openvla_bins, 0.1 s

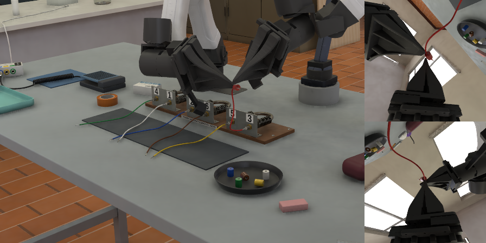R 91 -73 1203, 78 10 -62, 53 -62 58, 0. L 105 -80 1171, -70 43 -57, 69 61 -39, 0. Camera 1293, -4 -94 -33

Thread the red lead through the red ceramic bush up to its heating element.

128 128 128 128 128 128 0 128 128 128 128 128 128 0
